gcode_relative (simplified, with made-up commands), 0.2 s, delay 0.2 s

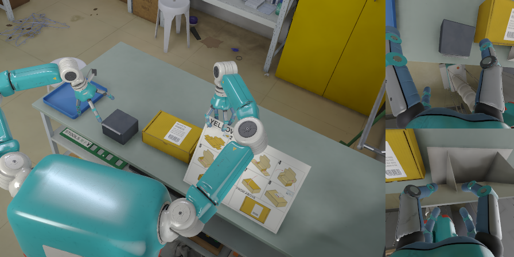R 506 -290 1057, -27 -10 -96, -83 -47 28, 63, tips 0 -38 123, 38 0 123, 0 39 123, -38 0 123. L 494 218 998, 21 -28 -94, 56 -75 35, 126, tips 0 73 123, 96 0 109, 0 -73 123, -96 0 108. Base. Camera -482 -346 2072, 67 11 -73, 25 -96 9

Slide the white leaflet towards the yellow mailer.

T1 G91 G1 X5.6 Y-2.4 Z10.6 A0.0 B0.0 C0.0 S65.1
T1 M100 (thumb) 0.0 -2.9 0.2
T1 M100 (index) 1.7 0.0 0.2
T1 M100 (middle) 0.0 2.2 0.2
T1 M100 (ring) -1.3 0.0 0.0
